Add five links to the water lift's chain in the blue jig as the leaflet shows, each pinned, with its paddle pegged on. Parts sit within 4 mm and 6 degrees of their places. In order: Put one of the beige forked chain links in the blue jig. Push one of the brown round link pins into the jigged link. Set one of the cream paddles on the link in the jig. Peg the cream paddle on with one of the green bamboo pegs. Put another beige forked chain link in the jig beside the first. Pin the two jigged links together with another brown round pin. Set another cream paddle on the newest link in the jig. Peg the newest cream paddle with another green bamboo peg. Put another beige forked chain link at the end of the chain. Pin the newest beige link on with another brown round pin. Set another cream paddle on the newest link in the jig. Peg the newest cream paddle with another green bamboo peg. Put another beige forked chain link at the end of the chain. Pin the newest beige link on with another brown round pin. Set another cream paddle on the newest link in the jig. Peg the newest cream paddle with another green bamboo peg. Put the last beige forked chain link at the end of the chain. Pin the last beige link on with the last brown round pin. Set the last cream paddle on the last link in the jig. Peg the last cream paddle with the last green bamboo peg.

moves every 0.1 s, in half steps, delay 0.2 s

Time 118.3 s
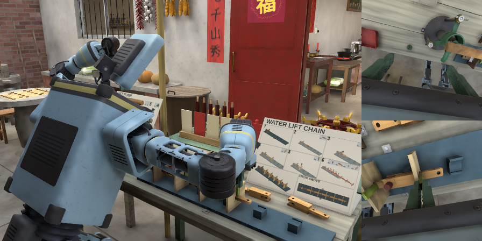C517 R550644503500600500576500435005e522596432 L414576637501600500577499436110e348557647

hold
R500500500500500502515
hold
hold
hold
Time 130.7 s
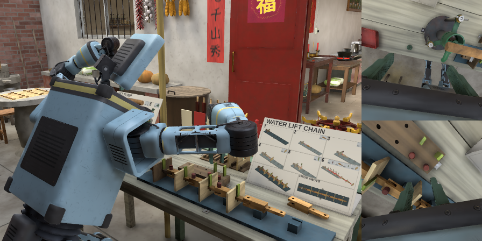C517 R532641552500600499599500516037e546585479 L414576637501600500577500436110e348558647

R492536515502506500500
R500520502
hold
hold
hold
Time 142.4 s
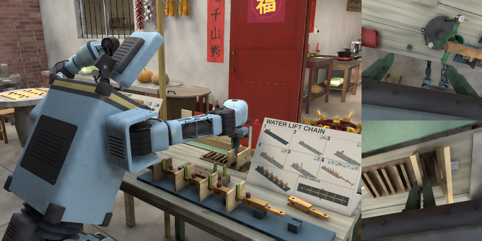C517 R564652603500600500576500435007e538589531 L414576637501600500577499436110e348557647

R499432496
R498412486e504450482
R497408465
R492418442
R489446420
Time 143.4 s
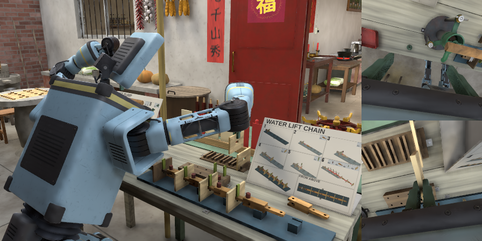C517 R561625576501600500576500435007e546576498 L415576636501600500577499436110e348557647

R495504390
R501502391
R507502392
R511500392
R517500393
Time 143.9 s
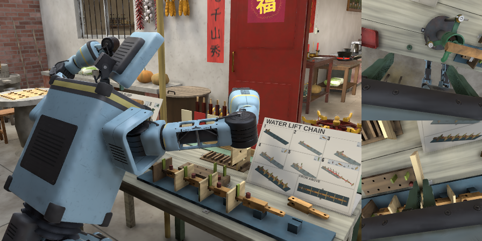C517 R559625547500600500576500435007e544581469 L414576636501600500577499436110e348557647

R521500394
R527502395
R530500397
R534500400
R540500401
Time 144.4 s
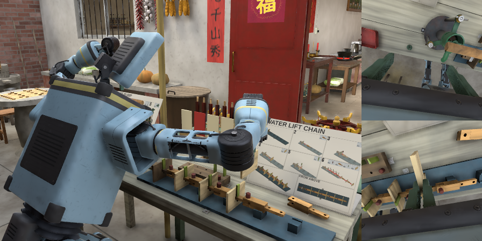C517 R565625517500600500576500435007e534588447 L414576636501600500577499436110e348557647

R544502401500500500500e467520461
R546502403e474522468 Le502504502
R548502404
R545508407
R540532417
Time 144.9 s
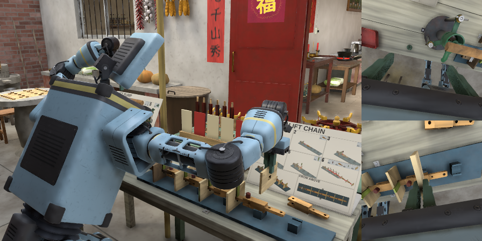C517 R577625490500600501576501435007e526593436 L414575636501600500577499436110e348557648

R534552432
R522552461
R508540485
R502522498
hold
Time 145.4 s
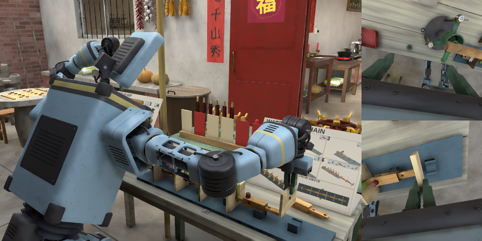C517 R586635472500600500576500435007e522595432 L415576636501600500577499436110e348557648

hold
hold
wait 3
R500498502
hold
hold
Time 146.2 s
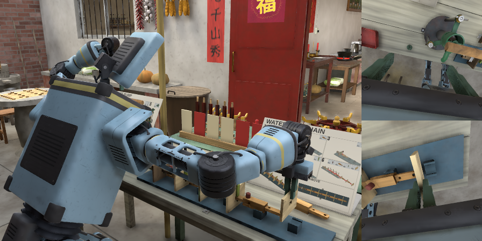C517 R586637472500600500576500435007e522595432 L414576637501600500577499436110e348557648

hold
R498514498
R498530498
R498542500
R498550500e494512497
R495542503
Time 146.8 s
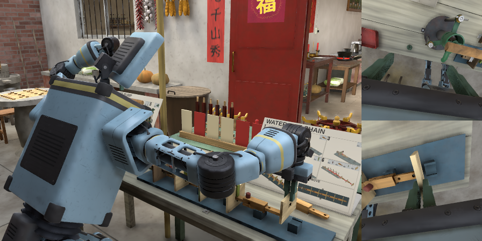C517 R586641472500600500576500435007e521595431 L414576637501600500577499436110e348557648

R493530507
R489516509
R486504510
R482502516
R475502521
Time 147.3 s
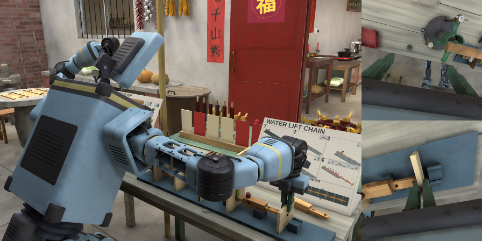C517 R583650474500600500576500435007e520597430 L414576637501600500577499436110e348557648

R468502526
R466502530
R468502530
R470502526
R477502519
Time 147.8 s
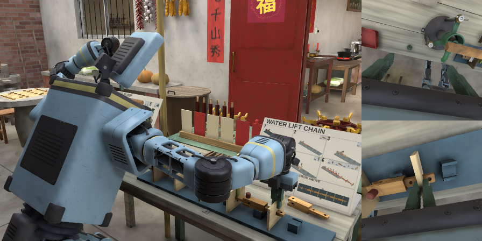C517 R577649479501600500576499435007e518597429 L414576637501600500577499436110e348557648

R486502512
R493502507
hold
hold
hold
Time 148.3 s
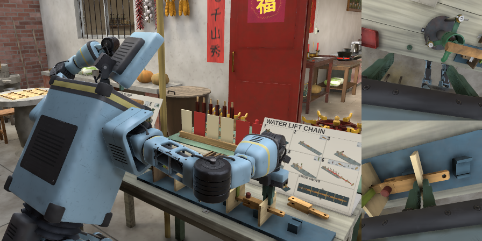C517 R572649484500600500576500435007e518597429 L414576637501600500577499436110e348557648

R500502500500500502514
hold
hold
hold
hold
hold
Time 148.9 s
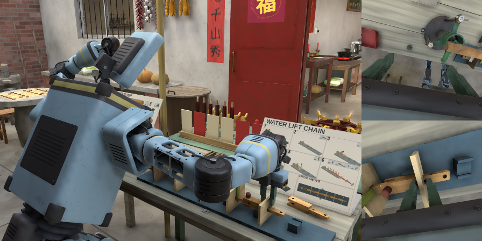C517 R572650484500600500576500435021e518597429 L414576637501600500577499436110e348557648

R500484500
R500464502
R497438508e505502505
R491422521e514500512
R479436550
R467464576500500500503
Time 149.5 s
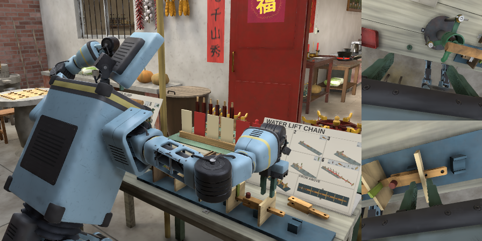C517 R571640485500600500576500435021e519597430 L414576636501600500577499436110e348557648

R461484591
R460496595500500500503
R458500595
R458500595
R458500597
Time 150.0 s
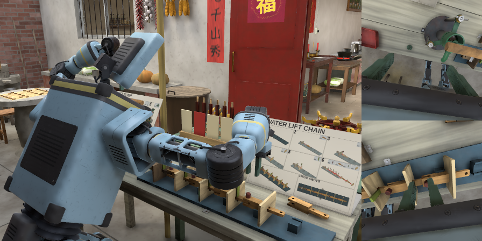C517 R560632510500600500576500435024e530591441 L414576637501600500577499436110e348557648

R460500597e539474568
R460500595500500500503e538472574
R458500595e536472578
R458500595e531472581
R460498595
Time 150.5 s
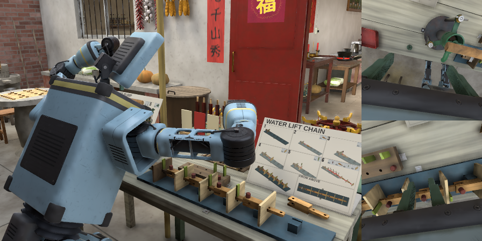C517 R549633537500600500576499435027e541584461 L414576637501600500577500436110e348557648

R460500595
R461504593
R464526582502500500503
R473548565
R485550534e502506541
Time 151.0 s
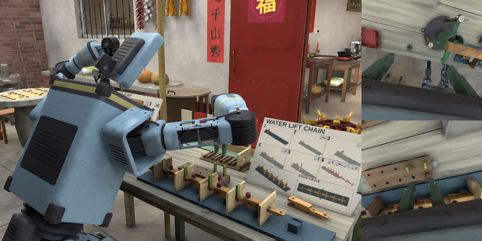C517 R538635562500600500576500435028e546579486 L414576637501600500577499436110e348557648

R496538512e502508516
R500520502e500504502
Re500502498
hold
hold
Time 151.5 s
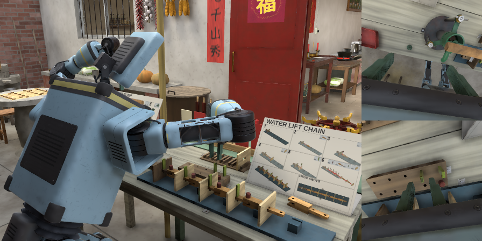C517 R536643567500600500576500435030e547581491 L414576637501600500577499436110e348557648

hold
hold
R500500498
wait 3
R502508500
R502518500498498500500
